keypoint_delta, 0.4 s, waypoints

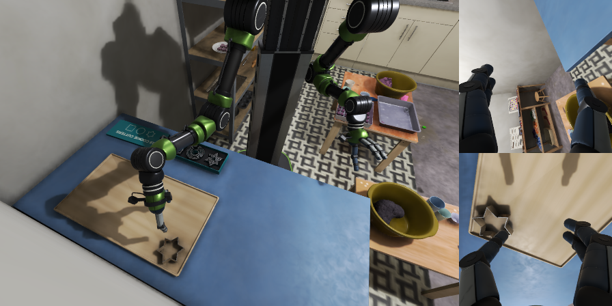R -219 721 314, 1 100 0, -17 0 99, 90, tips 0 -54 146, 12 53 146, -12 53 147. L 563 672 515, 16 32 -93, -5 95 31, 126, tips 0 75 145, 12 -74 147, -12 -74 147. Base. Camera 1612, 1 77 64, 100 -1 0

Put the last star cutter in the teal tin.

R499500501502500495500500503t500500500i500500500m500500500 L501499500498502502499502500 B539583500
